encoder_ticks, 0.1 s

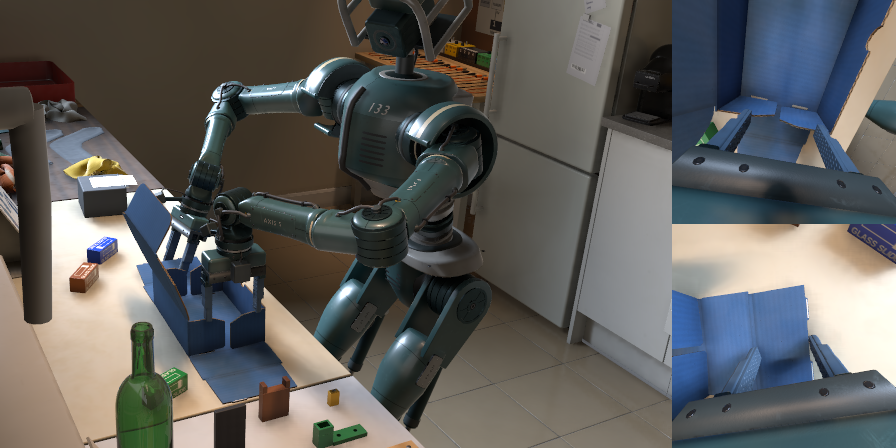R joints 66 61 -96 116 -132 58 -118, 435 -243 783, 36 8 -93, 10 -99 -5, 68. L joints 76 34 -89 100 78 -85 -25, 447 118 847, 0 0 -100, -100 2 0, 87. Torso joints 373. Base. Camera 989 1399 1602, -47 -80 -38, -87 48 6
2800,2744,955,3369,549,2706,707,68,2915,2434,1032,3183,2932,1083,1762,87,373,0,0,2048

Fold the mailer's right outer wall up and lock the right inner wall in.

2765,2762,965,3410,433,2672,800,66,2900,2432,1023,3173,2921,1099,1762,88,372,0,0,2048
